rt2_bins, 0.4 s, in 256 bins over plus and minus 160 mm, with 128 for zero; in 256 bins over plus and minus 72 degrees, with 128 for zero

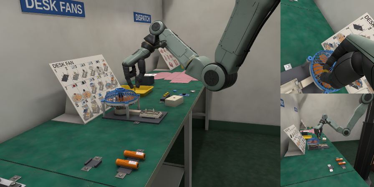R 578 -122 949, 3 1 -100, 82 57 3, 0, tips 19 43 148, 22 69 150, 8 54 76, -13 52 67. Base. Camera 180 750 1156, 38 -89 -25, -92 -38 -6

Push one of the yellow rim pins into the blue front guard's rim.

0 137 174 114 128 128 142 255 128 128 128 128 128 128 128 128 128 128 128 128 128 128 128
